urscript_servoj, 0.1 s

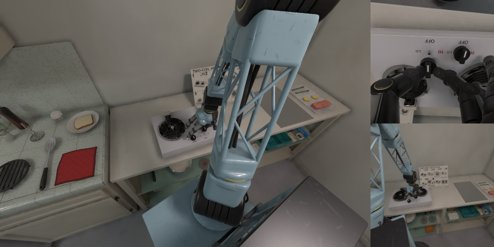R joints 51 14 16 142 2 15 -115, 422 -245 137, 18 -4 -98, 24 97 1, 12, tips 0 -24 175, 30 101 174, 0 11 178, -30 94 176. Torso joints 554. Camera 5 160 841, 54 -36 -76, -55 -83 0
servoj([0.8961, 0.2418, 0.2738, 2.4728, 0.0420, 0.2700, -2.0040])
rq_move(235)
set_thumb([0.000, -0.024, 0.175])
set_index([0.030, 0.101, 0.174])
set_middle([0.000, 0.011, 0.178])
set_ring([-0.030, 0.094, 0.176])
set_torso([0.554])

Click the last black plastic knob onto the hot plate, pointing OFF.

rq_move(255)
set_thumb([0.000, -0.015, 0.172])
set_index([0.030, 0.096, 0.176])
set_middle([0.000, -0.006, 0.170])
